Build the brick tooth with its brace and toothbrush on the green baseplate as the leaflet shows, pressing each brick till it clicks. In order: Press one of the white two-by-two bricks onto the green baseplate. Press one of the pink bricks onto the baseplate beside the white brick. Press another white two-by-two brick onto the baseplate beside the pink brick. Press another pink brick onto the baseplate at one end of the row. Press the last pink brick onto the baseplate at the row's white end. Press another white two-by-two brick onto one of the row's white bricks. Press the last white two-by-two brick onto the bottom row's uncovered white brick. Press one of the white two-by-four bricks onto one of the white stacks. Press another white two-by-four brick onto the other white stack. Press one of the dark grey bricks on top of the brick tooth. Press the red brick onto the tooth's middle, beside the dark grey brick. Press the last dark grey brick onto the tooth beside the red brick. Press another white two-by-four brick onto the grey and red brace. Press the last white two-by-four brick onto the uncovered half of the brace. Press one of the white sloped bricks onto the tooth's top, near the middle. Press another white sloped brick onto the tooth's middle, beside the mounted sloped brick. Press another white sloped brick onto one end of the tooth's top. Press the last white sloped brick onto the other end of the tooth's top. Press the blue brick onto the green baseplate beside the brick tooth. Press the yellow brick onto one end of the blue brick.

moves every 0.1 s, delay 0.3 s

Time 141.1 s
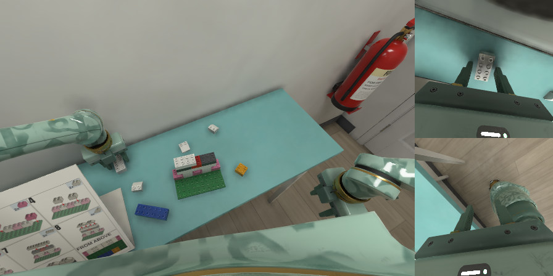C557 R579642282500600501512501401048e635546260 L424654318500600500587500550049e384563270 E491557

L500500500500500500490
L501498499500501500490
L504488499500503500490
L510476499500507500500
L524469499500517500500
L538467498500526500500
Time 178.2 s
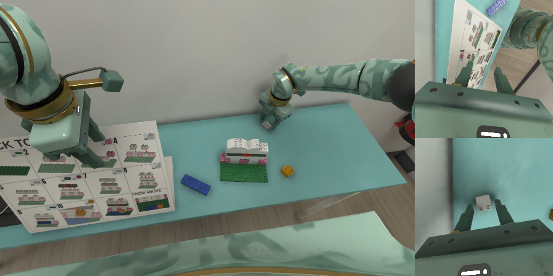C557 R560653361500600500555500417048e590557310 L447584292500600500525500403049e379528270 E491557

hold
R500499500500500500460
R500499500500500500460
R500499500500500500469
hold
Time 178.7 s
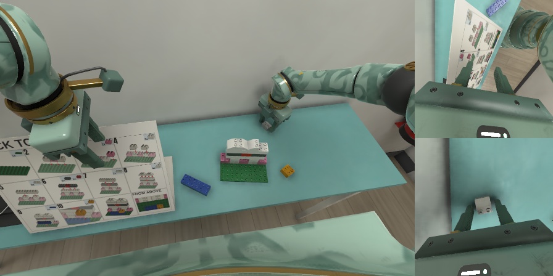C557 R560655361500600500555500417031e590558310 L447584292500600500525500403049e379528270 E491557

R500497499
R499486496500502500500
R497473491500504500500
R493464480500509500500
R488461470500514500500
R485461464499517500500
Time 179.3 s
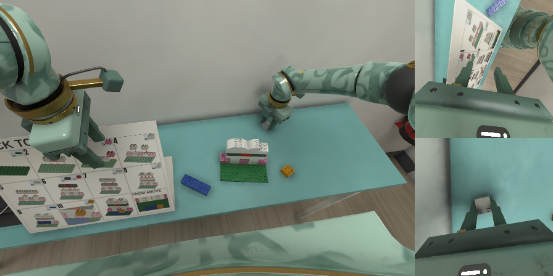C557 R560653360500600500555500416030e591557309 L447584292500600500525500403049e379528270 E491557

R485462461499518500500
R484465460499518500500
R484467460499519500500
R485472463499518500500
R487479467499516500500
